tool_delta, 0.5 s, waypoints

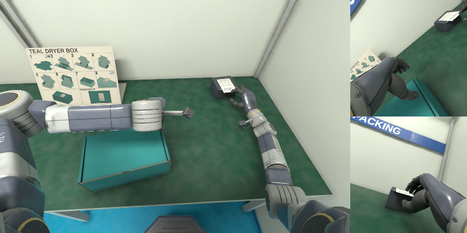R 302 554 594, -38 47 79, 8 -84 53, 28, tips 15 26 124, 21 68 125, 4 68 125, -13 69 122, -27 71 109. L -55 463 371, -1 99 14, 3 14 -99, 74, tips 15 -2 125, 21 -92 126, 4 -91 125, -13 -92 122, -27 -93 107. Base. Head 0 50. Camera 634, 0 77 64, 100 0 0

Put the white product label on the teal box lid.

R493521536t500500500i500499500l500501500 L500500500500500500499t500500500i500500500m499500500r500500500l500500501 B500500500 E499500
